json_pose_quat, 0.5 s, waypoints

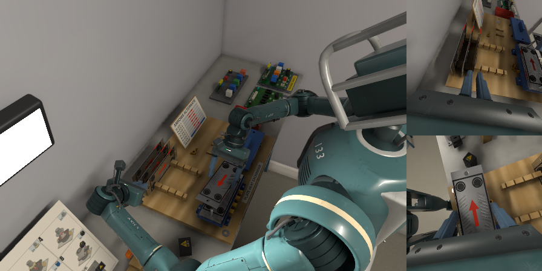R 368 31 138, -9 51 -85, 99 10 -4, 76. L 566 206 122, 15 -75 -64, -98 -20 0, 10. Base. Camera 69 565 946, 41 -57 -71, -80 -60 2
{"right": {"position": [0.368, 0.031, 0.138], "rotation": [0.213, -0.648, -0.712, -0.167], "gripper": 0.076}, "left": {"position": [0.566, 0.206, 0.122], "rotation": [0.269, 0.702, -0.573, 0.328], "gripper": 0.010}, "base": [0.000, 0.000, 0.000]}

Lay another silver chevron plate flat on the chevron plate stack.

{"right": {"position": [0.360, 0.030, 0.124], "rotation": [0.198, -0.609, -0.751, -0.160], "gripper": 0.066}, "left": {"position": [0.566, 0.205, 0.123], "rotation": [0.268, 0.702, -0.572, 0.328]}}
